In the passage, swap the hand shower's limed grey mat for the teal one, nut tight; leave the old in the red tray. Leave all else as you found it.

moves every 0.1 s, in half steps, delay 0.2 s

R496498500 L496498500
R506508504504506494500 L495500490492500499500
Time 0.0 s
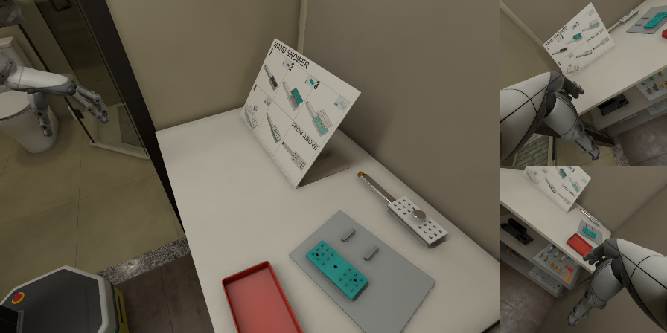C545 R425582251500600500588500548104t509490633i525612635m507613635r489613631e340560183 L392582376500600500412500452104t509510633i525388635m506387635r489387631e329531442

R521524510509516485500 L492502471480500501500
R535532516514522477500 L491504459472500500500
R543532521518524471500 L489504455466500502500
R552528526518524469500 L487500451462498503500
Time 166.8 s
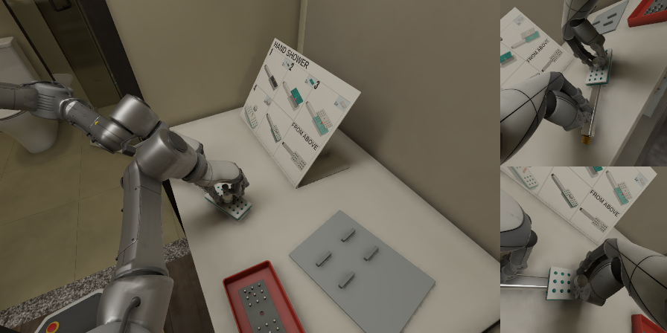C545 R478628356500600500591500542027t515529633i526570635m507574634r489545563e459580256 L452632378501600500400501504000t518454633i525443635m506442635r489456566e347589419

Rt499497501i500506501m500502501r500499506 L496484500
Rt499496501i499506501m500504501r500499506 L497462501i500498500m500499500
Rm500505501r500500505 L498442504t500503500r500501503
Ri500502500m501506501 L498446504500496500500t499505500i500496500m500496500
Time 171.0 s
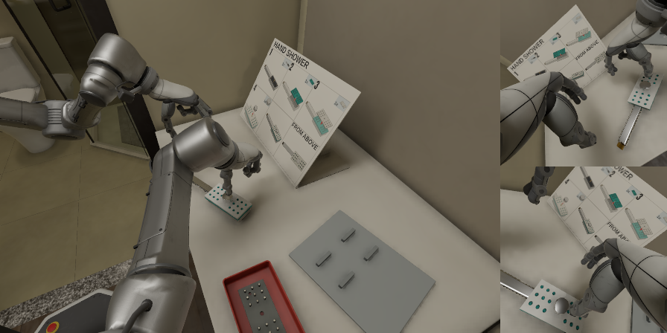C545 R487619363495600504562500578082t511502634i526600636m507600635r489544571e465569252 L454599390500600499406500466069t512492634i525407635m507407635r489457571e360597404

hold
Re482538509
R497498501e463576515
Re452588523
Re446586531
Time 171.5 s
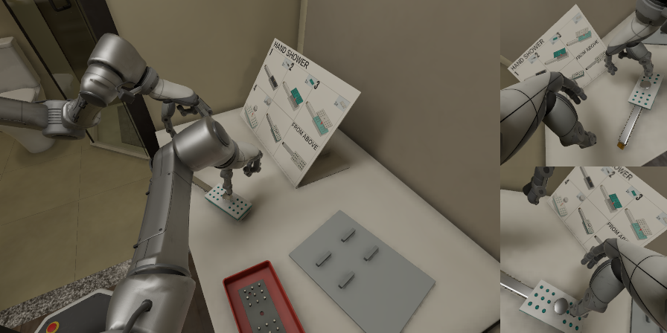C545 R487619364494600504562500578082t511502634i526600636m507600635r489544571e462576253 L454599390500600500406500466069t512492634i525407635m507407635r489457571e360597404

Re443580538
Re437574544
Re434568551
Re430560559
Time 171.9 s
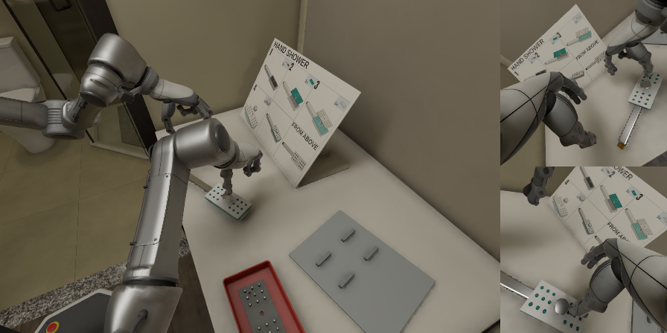C545 R487619364494600504562500578082t511502634i526600636m507600635r489544571e450594260 L454599390500600500406500466069t512492634i525407635m507407635r489457571e360597404

Re429552565
Re443534554
R498500499
hold
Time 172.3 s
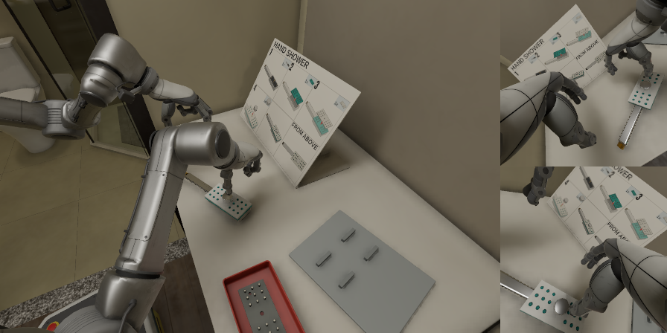C545 R487619364494600505562500578082t511502634i526600636m507600635r489544571e436605272 L454599390500600500406500466069t512492634i525407635m507407635r489457571e360597404

hold
hold
R478498495e501504489
R456500489e499510475
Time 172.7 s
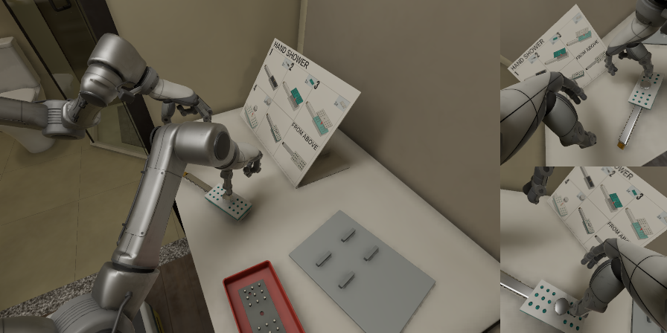C545 R488619363494600504562500578082t511502634i526600636m507600635r489544571e435605272 L454599390500600500406500466069t512492634i525407635m507407635r489457571e360597404

R438508484r500499500e485520472
R432518484500502500500i500499500m500498500e471528478
R450536488t501503500i500497500m500497500
R476550494t500506500r500500499
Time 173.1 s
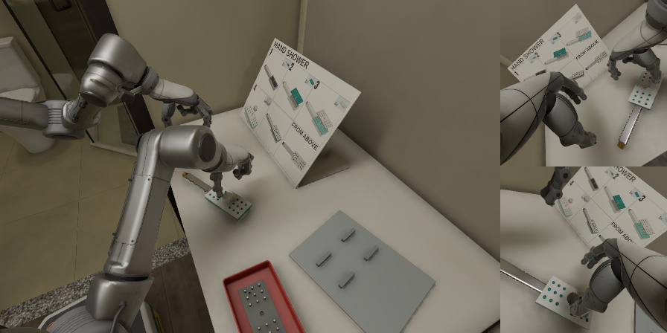C545 R478621361495600504562500578082t511502634i526600636m507600635r489543571e431610267 L454599390500600500406500466069t512492634i525407635m507407635r489457571e360597404

R492550498t500499500i500500499m500499500r500500501
R498540499t500501500i500498500m500497500r500500501
R498522499t501503500i500494500m500493500
Rt501508500i500491501m500490500
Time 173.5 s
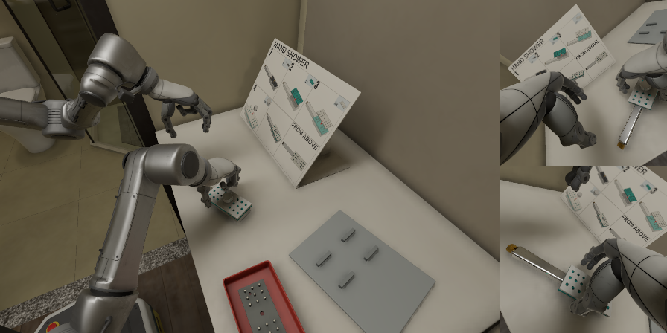C545 R473631360495600504563500578077t511504634i526598635m507597636r489543571e427614264 L454599390500600500406500466069t512492634i525407635m507407635r489457571e360597404

Rt502510500i500489500m500489500
Rt502510500i500489500m500489500
Rt502509500i500490500m500499500
Rt500501500i500499500m500498500
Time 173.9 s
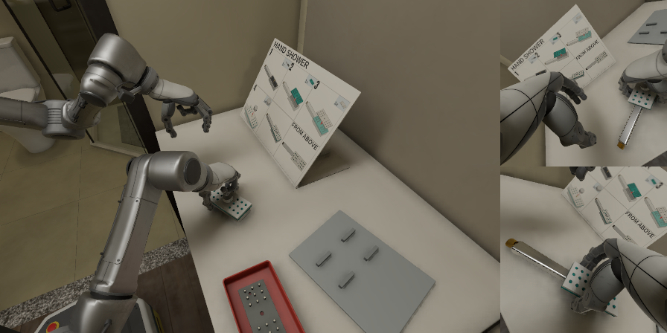C545 R473633360495600504563500578058t512513634i526587636m507587636r489543572e426614264 L454599390500600500406500466069t512492634i525407635m507407635r489457571e360597404

Rt501515498i499494499m500492498r500501498
Rt502528494i498487497m500485495r500500497
R499496497t503535491i498482496m499482494r500500497
R499482497t503534492r500500497
R498464499t503536491i499480497m499480495r500500497
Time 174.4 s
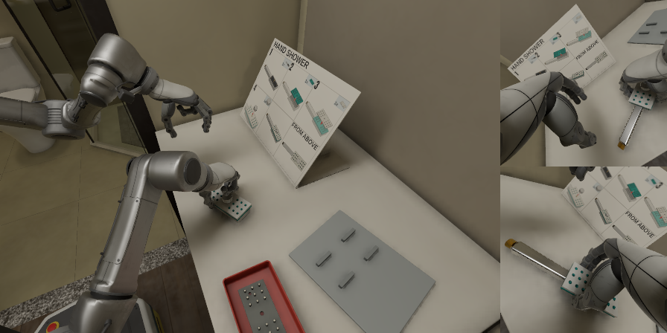C545 R473633360495600504563500578052t513516634i525584635m507584635r489544569e426614264 L454599390500600500406500466069t512492634i525407635m507407635r489457571e360597404

R497452501t503536491r500500497
R496446498t503537490i499481496r500500497
R498452499t503537490r500501497
R498462499t503537490r500501497
